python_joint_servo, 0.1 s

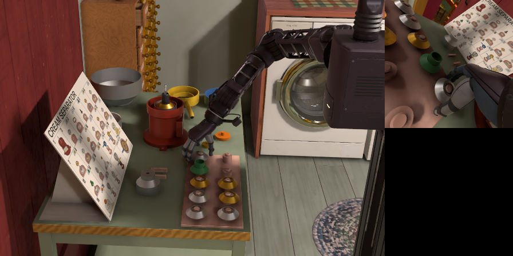R joints 61 61 -97 108 37 -33 43, 458 -185 16, 1 1 -100, 86 50 1, 68, tips 12 -1 105, 20 80 105, 5 80 105, -8 34 55, -18 33 49. Torso joints 640. Base. Camera 418 1341 892, 4 -89 -45, -100 -5 2
arm.servo_j([1.067, 1.060, -1.694, 1.893, 0.641, -0.573, 0.757])
arm.gripper.move(0.068)
arm.move_thumb(0.012, -0.001, 0.105)
arm.move_index(0.020, 0.080, 0.105)
arm.move_middle(0.005, 0.080, 0.105)
arm.move_ring(-0.008, 0.034, 0.055)
arm.move_little(-0.018, 0.033, 0.049)
torso.move(0.640)
base.move(0.000, 0.000, 0.000)

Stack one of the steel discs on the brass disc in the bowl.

arm.gripper.move(0.058)
arm.move_thumb(0.012, 0.004, 0.105)
arm.move_index(0.020, 0.075, 0.105)
arm.move_middle(0.006, 0.075, 0.105)
